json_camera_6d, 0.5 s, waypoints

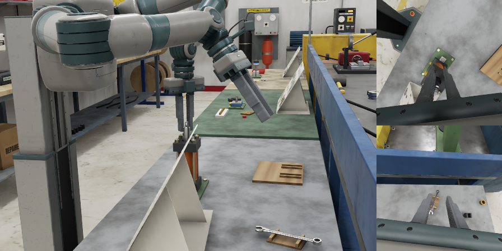R 186 -28 1085, 56 83 -2, -36 22 -91, 38. L -9 5 1500, 3 97 23, 87 -13 47, 22. Base. Camera 561, -3 -97 -23
{"right": {"position": [0.186, -0.028, 1.085], "rotation": [0.749, -0.512, -0.421, -0.357, 0.223, -0.907], "gripper": 0.038}, "left": {"position": [-0.009, 0.005, 1.500], "rotation": [-0.486, -0.187, 0.853, 0.873, -0.133, 0.469], "gripper": 0.022}, "base": [0.000, 0.000, 0.000]}

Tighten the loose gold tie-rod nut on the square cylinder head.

{"right": {"position": [0.186, -0.028, 1.086], "rotation": [0.749, -0.512, -0.421, -0.357, 0.223, -0.907], "gripper": 0.038}, "left": {"position": [-0.024, 0.023, 1.497], "rotation": [-0.659, -0.158, 0.735, 0.751, -0.173, 0.637], "gripper": 0.022}, "base": [0.000, 0.000, 0.000]}
